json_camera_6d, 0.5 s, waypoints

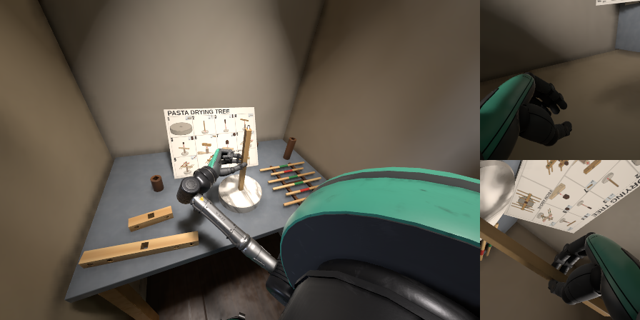R 6 8 575, 93 -14 34, -36 -56 75, 13, tips 16 32 124, 24 60 125, 6 60 125, -10 43 56, -22 42 50. L -319 -273 70, -82 49 28, -1 47 -88, 20, tips 15 -30 125, 21 -64 125, 4 -64 125, -12 -65 122, -28 -67 109. Base. Head -45 31. Camera 532, 10 -79 -60
{"right": {"position": [0.006, 0.008, 0.575], "rotation": [-0.088, 0.816, 0.572, -0.355, -0.562, 0.747], "gripper": 0.013, "thumb": [0.016, 0.032, 0.124], "index": [0.024, 0.060, 0.125], "middle": [0.006, 0.060, 0.125], "ring": [-0.010, 0.043, 0.056], "little": [-0.022, 0.042, 0.050]}, "left": {"position": [-0.319, -0.273, 0.070], "rotation": [0.566, 0.729, 0.386, -0.011, 0.475, -0.880], "gripper": 0.020, "thumb": [0.015, -0.030, 0.125], "index": [0.021, -0.064, 0.125], "middle": [0.004, -0.064, 0.125], "ring": [-0.012, -0.065, 0.122], "little": [-0.028, -0.067, 0.109]}, "base": [0.000, 0.000, 0.000], "head": [-0.792, 0.545]}

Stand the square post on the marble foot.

{"right": {"position": [0.005, 0.013, 0.579], "rotation": [-0.079, 0.827, 0.557, -0.357, -0.545, 0.759], "gripper": 0.000, "thumb": [0.019, 0.053, 0.117], "index": [0.022, 0.051, 0.122], "middle": [0.006, 0.051, 0.121], "ring": [-0.010, 0.042, 0.056], "little": [-0.021, 0.041, 0.051]}, "left": {"position": [-0.320, -0.273, 0.070], "rotation": [0.566, 0.729, 0.386, -0.011, 0.475, -0.880], "gripper": 0.020, "thumb": [0.015, -0.029, 0.125], "index": [0.021, -0.065, 0.126], "middle": [0.004, -0.064, 0.125], "ring": [-0.012, -0.065, 0.122], "little": [-0.027, -0.068, 0.109]}, "base": [0.000, 0.000, 0.000], "head": [-0.791, 0.545]}
